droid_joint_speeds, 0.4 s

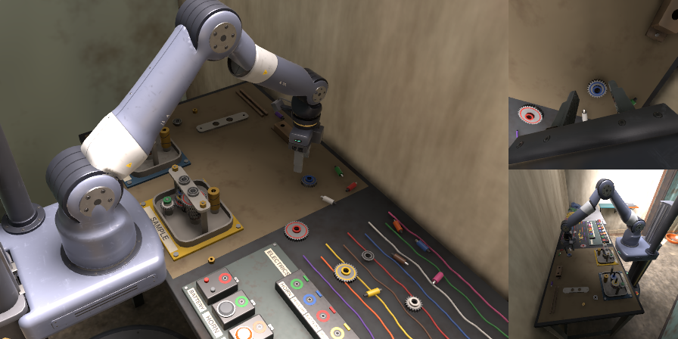R joints -3 55 70 0 55 56, 600 34 71, 0 0 -100, 80 60 1, 52. Torso joints 585. Base. Camera -48 -752 939, 40 63 -67, 85 -53 1

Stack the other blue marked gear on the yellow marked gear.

[0.08, 0.16, -0.15, 0.00, -0.02, -0.08, 0.52, 0.000, 0.000, 0.000, 0.000]
